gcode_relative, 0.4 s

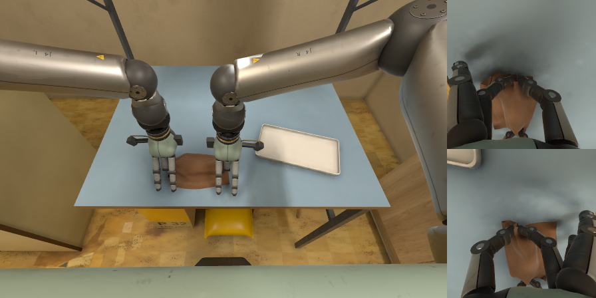R 454 -16 18, 0 0 -100, -100 5 0, 0, tips 0 -18 144, 23 95 135, 0 -1 144, -23 92 138. L 467 163 18, 0 -1 -100, 100 -4 0, 0, tips 0 1 143, 23 -92 138, 0 -16 144, -23 -94 136. Base. Camera 127 0 576, 57 -1 -82, -1 -100 0

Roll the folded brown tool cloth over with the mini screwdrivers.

T1 G91 G1 X1.5 Y0.0 Z6.8 A0.0 B0.3 C-0.5 S0.0
T1 M100 (index) 0.0 -8.5 4.7
T1 M100 (ring) 0.0 -3.7 1.8
T2 G91 G1 X1.2 Y0.7 Z7.1 A-0.1 B0.1 C-0.5 S0.0
T2 M100 (index) 0.0 1.2 0.3
T2 M100 (ring) 0.0 4.5 2.8
